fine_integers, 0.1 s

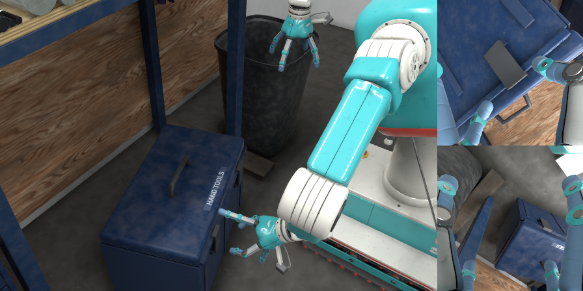R 418 14 536, 0 0 -100, 0 100 0, 126, tips 0 -73 123, 72 0 123, 0 72 123, -72 0 123. L 299 473 277, 78 25 -57, -30 95 0, 64, tips 0 39 123, 96 0 109, 0 -38 123, -96 0 109. Camera -50 1055 1188, 43 -61 -66, -82 -57 0
41801,1417,53616,-9,-31392,7,12610,0,-7254,12323,7236,0,12329,0,7236,12329,-7236,0,12329,29934,47317,27689,-3342,21538,1783,6386,0,3892,12298,9612,0,10870,0,-3834,12324,-9609,0,10872

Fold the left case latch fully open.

41800,1414,53618,-16,-31405,3,12610,0,-7253,12323,7235,0,12329,0,7235,12329,-7235,0,12329,31826,47280,26750,-3344,21545,1781,6446,0,3874,12294,9653,0,10853,0,-3860,12355,-9651,0,10854
